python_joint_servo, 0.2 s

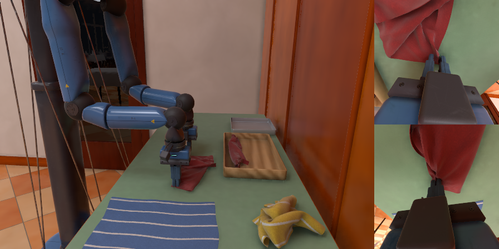R joints 2 -2 93 0 -91 -92, 422 -227 14, 0 0 -100, 100 -1 0, 2. L joints -31 7 82 0 -89 -59, 423 10 13, 0 0 -100, -100 0 0, 17. Torso joints 728. Base. Camera 568 -1043 468, -12 95 -29, 99 13 -1
right.servo_j([0.035, -0.036, 1.623, 0.002, -1.584, -1.600])
right.gripper.move(0.002)
left.servo_j([-0.539, 0.129, 1.428, 0.001, -1.556, -1.036])
left.gripper.move(0.017)
torso.move(0.728)
base.move(0.000, 0.000, 0.000)

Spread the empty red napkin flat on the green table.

right.servo_j([0.036, -0.034, 1.612, 0.001, -1.583, -1.601])
right.gripper.move(0.000)
left.servo_j([-0.540, 0.129, 1.423, 0.001, -1.551, -1.035])
left.gripper.move(0.007)
